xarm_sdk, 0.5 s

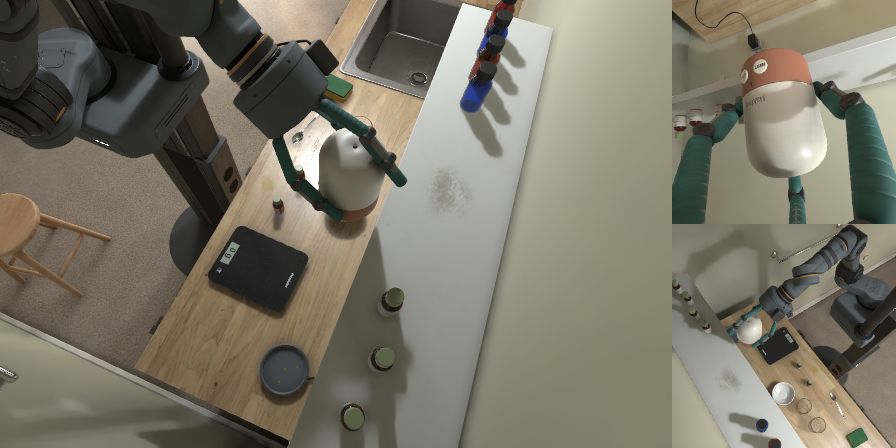R 151 674 511, 7 75 -66, -89 -25 -38, 104. Camera 415 725 959, -39 -14 -91, -39 92 3
arm.set_servo_cartesian([150.9, 674.2, 510.7, -149.7, 40.6, -53.6])
arm.set_gripper_position(688)

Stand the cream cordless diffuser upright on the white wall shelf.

arm.set_servo_cartesian([93.4, 780.8, 506.5, -149.3, 41.3, -48.4])
arm.set_gripper_position(631)
